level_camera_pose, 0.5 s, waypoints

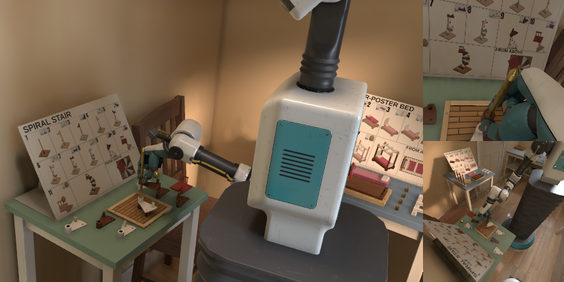R -135 752 1307, -29 93 -21, -56 1 83, 4, tips 15 33 124, 16 60 125, 7 44 67, -10 42 59, -22 41 53. Base. Camera 872, 4 42 91, 99 -10 0
R466688577471593479444501583004t500500500i500500500m500500500r500500500l500500500 B500500500

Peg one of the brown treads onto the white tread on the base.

R466698577471593480444500583000t500505499i500495499l500500501
